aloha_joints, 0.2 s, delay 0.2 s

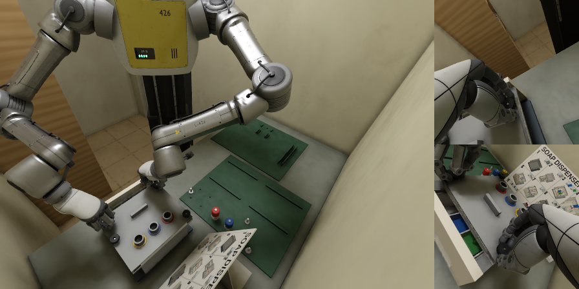R joints 23 47 -40 108 63 -57 -21, 565 -210 132, 1 0 -100, 44 90 0, 20, tips 16 33 134, 26 69 135, 7 69 135, -11 43 71. L joints 72 28 -95 100 107 -46 -65, 449 -45 131, 0 1 -100, 71 70 1, 21, tips 16 -34 135, 25 -71 136, 7 -71 135, -11 -43 71. Torso joints 926. Base. Camera 923 49 752, -72 18 -67, 19 98 6
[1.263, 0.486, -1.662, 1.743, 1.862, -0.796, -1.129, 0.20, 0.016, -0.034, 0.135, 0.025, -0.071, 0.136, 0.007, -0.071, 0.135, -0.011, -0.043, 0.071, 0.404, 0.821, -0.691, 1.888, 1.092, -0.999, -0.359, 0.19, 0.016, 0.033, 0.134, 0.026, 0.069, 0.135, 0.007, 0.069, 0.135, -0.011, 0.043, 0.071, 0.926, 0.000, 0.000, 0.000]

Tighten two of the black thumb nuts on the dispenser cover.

[1.261, 0.388, -1.614, 1.600, 1.960, -1.061, -1.490, 0.00, 0.021, -0.075, 0.114, 0.023, -0.047, 0.128, 0.006, -0.051, 0.126, -0.011, -0.043, 0.068, 0.293, 0.732, -0.638, 1.956, 0.714, -1.041, 0.072, 0.00, 0.020, 0.071, 0.116, 0.023, 0.046, 0.127, 0.005, 0.047, 0.125, -0.011, 0.043, 0.066, 0.928, 0.000, 0.000, 0.000]
